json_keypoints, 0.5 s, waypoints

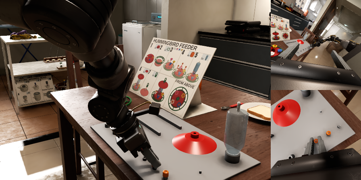R 449 -561 33, 44 -35 -83, -63 -78 0, 14. L 443 97 411, 11 -99 -7, -92 -13 36, 110. Base. Camera -30 -921 422, 71 63 -31, 67 -75 0
{"right": {"points": [396.2, -518.7, 132.1, 459.5, -547.7, 32.8, 437.9, -574.5, 32.8]}, "left": {"points": [429.7, 216.0, 419.6, 383.0, 88.6, 434.6, 503.2, 105.5, 387.8]}, "base": [0.0, 0.0, 0.000]}

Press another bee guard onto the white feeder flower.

{"right": {"points": [397.4, -518.6, 154.7, 456.3, -552.1, 55.1, 443.6, -568.1, 55.1]}, "left": {"points": [430.2, 215.8, 419.7, 383.6, 88.4, 434.7, 503.8, 105.3, 387.9]}}
